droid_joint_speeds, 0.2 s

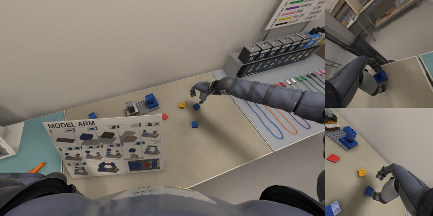R joints 68 47 -95 93 55 -35 29, 572 -176 95, 0 0 -100, 84 54 0, 43, tips 15 18 124, 24 76 125, 7 75 125, -10 40 66, -21 39 60. L joints 30 83 -108 130 71 -39 -99, 45 282 20, 0 0 -100, 75 66 0, 46, tips 15 -16 124, 23 -77 125, 6 -77 125, -10 -41 66, -22 -39 60. Torso joints 834. Base. Head 2 57. Camera 120 2 691, 54 2 -84, 3 -100 0

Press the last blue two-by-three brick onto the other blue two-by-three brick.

[0.00, 0.00, 0.00, 0.00, 0.00, 0.00, 0.00, 0.55, 0.000, 0.000, 0.000, 0.000, 0.000, 0.000, 0.000, 0.000, 0.000, 0.000, 0.000, 0.000, 0.000, 0.000, 0.000, 0.00, 0.00, 0.00, 0.00, 0.00, 0.00, 0.01, 0.62, -0.001, -0.027, 0.000, 0.000, 0.026, 0.000, 0.000, 0.026, 0.000, 0.000, 0.000, 0.000, 0.000, 0.000, 0.000, 0.000, 0.000, 0.000, 0.00, 0.00, 0.00]
